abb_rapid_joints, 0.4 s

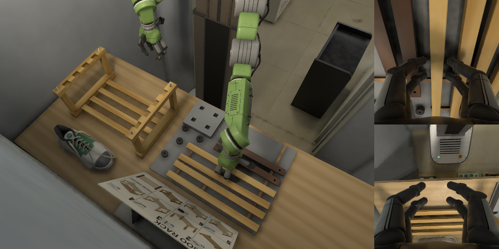R joints -17 -59 43 124 128 138 54, 222 -155 145, 0 0 -100, 0 100 0, 42, tips 18 -29 147, 18 29 147, -18 29 147, -18 -28 147. L joints 24 -7 51 43 147 105 -57, 468 374 28, 0 0 -100, 100 1 0, 39, tips 18 28 146, 18 -28 147, -18 -28 147, -18 27 147. Torso joints 830. Base. Camera 835 484 1024, -39 -31 -87, -56 83 -4
T_ROB_R: MoveAbsJ [-16.5,-58.9,42.9,123.8,127.8,137.5,54.4], vmax, fine, tool0;
T_ROB_R: g_MoveTo 41.9;
T_ROB_R: Set_thumb [18.4,-29.1,147.0];
T_ROB_R: Set_index [18.4,28.8,146.6];
T_ROB_R: Set_middle [-18.4,28.8,146.8];
T_ROB_R: Set_ring [-18.4,-28.5,146.7];
T_ROB_L: MoveAbsJ [24.5,-7.2,50.9,43.3,146.9,105.0,-57.1], vmax, fine, tool0;
T_ROB_L: g_MoveTo 39.2;
T_ROB_L: Set_thumb [18.4,27.5,146.2];
T_ROB_L: Set_index [18.4,-27.7,146.7];
T_ROB_L: Set_middle [-18.4,-27.6,147.0];
T_ROB_L: Set_ring [-18.4,26.9,146.8];
Set_torso [829.7];
Set_base [0.0,0.0,0.0];

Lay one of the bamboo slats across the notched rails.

T_ROB_R: Set_index [18.4,29.6,146.6];
T_ROB_R: Set_middle [-18.4,28.6,146.9];
T_ROB_R: Set_ring [-18.4,-28.1,146.8];
T_ROB_L: MoveAbsJ [24.5,-7.4,51.0,43.5,146.9,104.9,-57.1], vmax, fine, tool0;
T_ROB_L: g_MoveTo 26.5;
T_ROB_L: Set_thumb [18.4,19.5,147.2];
T_ROB_L: Set_index [18.4,-18.5,146.7];
T_ROB_L: Set_middle [-18.4,-21.6,147.0];
T_ROB_L: Set_ring [-18.4,18.4,146.8];
